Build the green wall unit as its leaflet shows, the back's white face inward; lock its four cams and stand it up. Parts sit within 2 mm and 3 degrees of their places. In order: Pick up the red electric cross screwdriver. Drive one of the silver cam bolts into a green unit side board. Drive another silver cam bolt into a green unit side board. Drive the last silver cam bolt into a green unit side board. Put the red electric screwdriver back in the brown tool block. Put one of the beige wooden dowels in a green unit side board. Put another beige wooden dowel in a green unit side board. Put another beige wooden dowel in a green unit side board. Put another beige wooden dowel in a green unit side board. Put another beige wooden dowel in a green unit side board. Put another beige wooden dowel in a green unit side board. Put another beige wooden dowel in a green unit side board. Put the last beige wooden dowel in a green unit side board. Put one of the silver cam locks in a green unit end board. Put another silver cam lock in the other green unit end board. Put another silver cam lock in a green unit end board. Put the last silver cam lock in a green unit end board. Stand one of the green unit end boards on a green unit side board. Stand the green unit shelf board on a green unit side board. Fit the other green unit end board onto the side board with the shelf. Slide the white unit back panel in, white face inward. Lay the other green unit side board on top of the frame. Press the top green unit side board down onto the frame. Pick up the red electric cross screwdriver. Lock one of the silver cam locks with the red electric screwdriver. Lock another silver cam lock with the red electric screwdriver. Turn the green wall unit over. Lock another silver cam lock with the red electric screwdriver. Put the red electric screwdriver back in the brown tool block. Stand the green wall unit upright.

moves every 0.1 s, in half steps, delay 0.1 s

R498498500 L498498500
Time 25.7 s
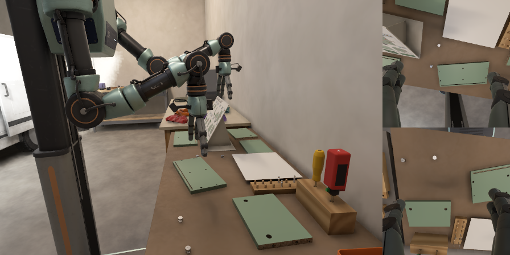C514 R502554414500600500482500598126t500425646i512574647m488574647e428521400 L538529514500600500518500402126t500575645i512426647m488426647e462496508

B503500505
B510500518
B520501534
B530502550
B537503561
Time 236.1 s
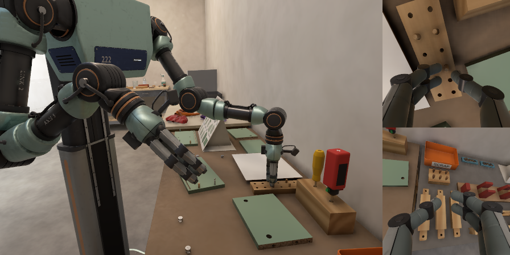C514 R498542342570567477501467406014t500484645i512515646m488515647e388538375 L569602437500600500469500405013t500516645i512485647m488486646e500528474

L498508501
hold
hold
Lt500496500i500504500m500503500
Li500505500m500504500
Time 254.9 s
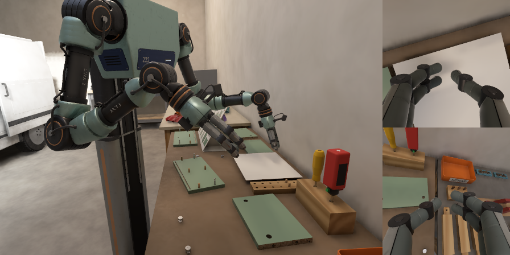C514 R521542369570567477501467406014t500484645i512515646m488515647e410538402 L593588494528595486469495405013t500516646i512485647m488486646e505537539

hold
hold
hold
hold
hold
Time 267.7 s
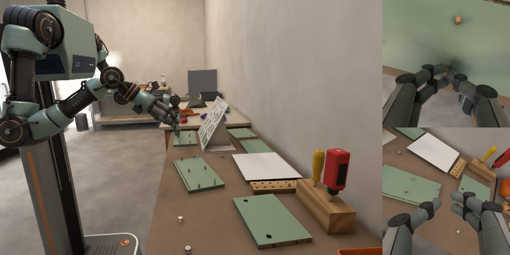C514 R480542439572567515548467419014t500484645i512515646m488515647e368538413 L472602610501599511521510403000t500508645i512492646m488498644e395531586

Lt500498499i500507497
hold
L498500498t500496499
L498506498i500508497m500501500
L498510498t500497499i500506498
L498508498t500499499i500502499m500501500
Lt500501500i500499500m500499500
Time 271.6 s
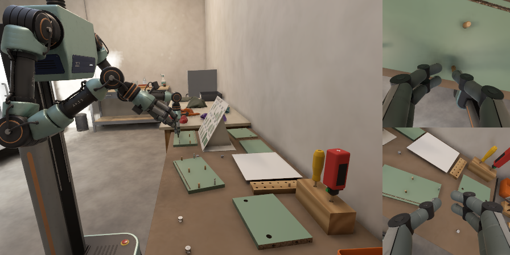C514 R480542439572567515548467419014t500484645i512515646m488515647e368538413 L473599614500600499521499402017t500519647i512485646m488485647e397527592

L514448428t500496498
L518454413502500502500t500496498
L524458409500502502500
L524458409
L522456409
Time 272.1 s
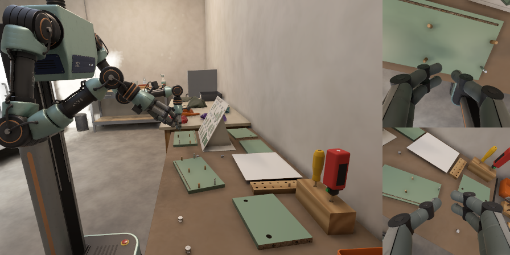C514 R479542439573567515548467419014t500484645i512515646m488515647e368538413 L477587596500600500520500402014t500516646i512485646m488485647e399530584

L520454409
L520456409
L518458411500500500500
L514466430
L510476450
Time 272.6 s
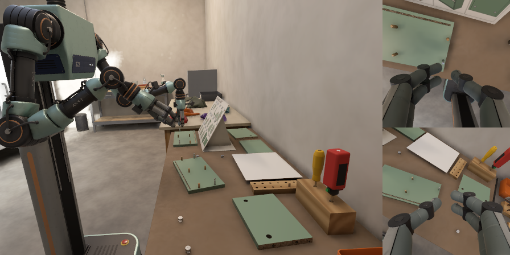C514 R480542439573567515548467419014t500484645i512515646m488515647e368538413 L482575572500600500520500402014t500516646i512485646m488485647e405533567

L503488477
L499494494
L498498500
hold
L498500500500500498500
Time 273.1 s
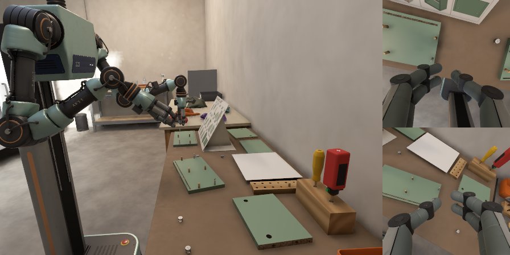C514 R480542439572567515548467419014t500484645i512515646m488515647e368538413 L484572565499600500520500402014t500516646i512486646m488485647e407533561

B505498494
L498498500 B515493484
B526487473
B536482463
B544478455
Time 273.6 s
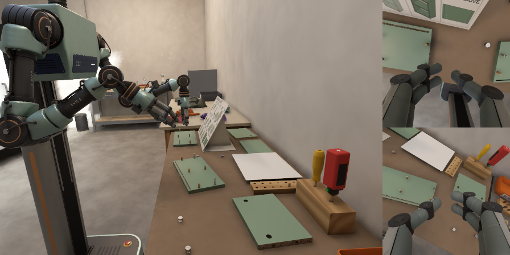C514 R481541432574567512544466417014t500484645i512515646m488515647e371538410 L491572558501600500516499401014t500516646i512485646m488485647e415533556

B551474447
B555471441
B557469438
B559468436
B559468436
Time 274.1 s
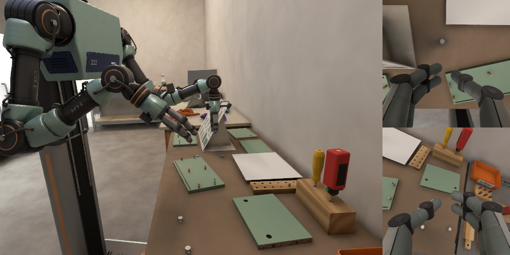C514 R496542394574567497527467410014t500484645i512515646m488515647e381538395 L530573515500600500496500400014t500516646i512485646m488485647e453533529

B555471441
B551473445
B545477451
B536482461
B527487471
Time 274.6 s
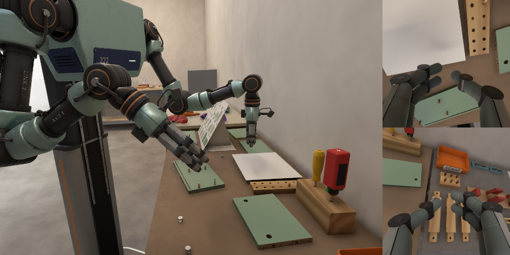C514 R499542350572567482507467406014t500484645i512515646m488515647e387538377 L559572462500600500475500403014t500516646i512486646m488485647e487533493

B517492482
hold
hold
hold
hold
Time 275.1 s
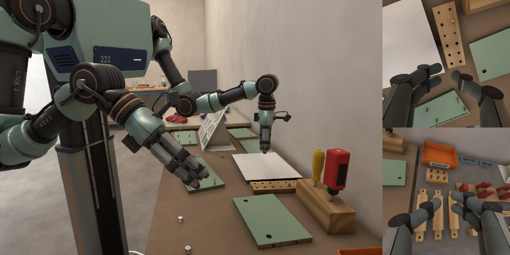C514 R498542339571567478502467406014t500484645i512515646m488515647e388538372 L564572447500600500469500405014t500516646i512486646m488485647e495533482

hold
hold
hold
hold
hold
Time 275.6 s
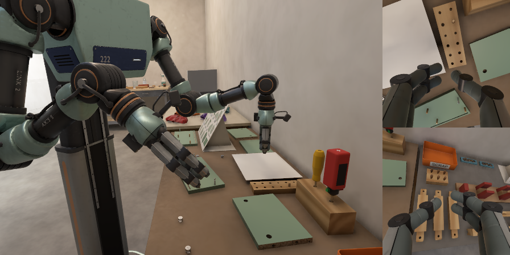C514 R499542339570567478502467406014t500484645i512515646m488515647e389538372 L565572447500600500469500405014t500516646i512486646m488485647e495533482

R497498502
R500508500e503512500 L500508500e502510499
R500526500e503528500 L500526500e502526499
R500542500e501540502 L498542501e502540499
R498550501e498542504 L498550501e500542500
